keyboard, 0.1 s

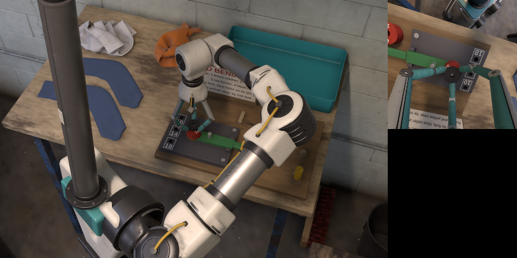R -17 1233 944, 0 100 0, -84 0 55, 33, tips 0 -23 198, 19 11 198, -20 11 199. Camera 1330, -1 80 60, 100 1 0

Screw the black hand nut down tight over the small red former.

> x14 thumb 0 -8 3 index 11 5 5 middle -10 7 5
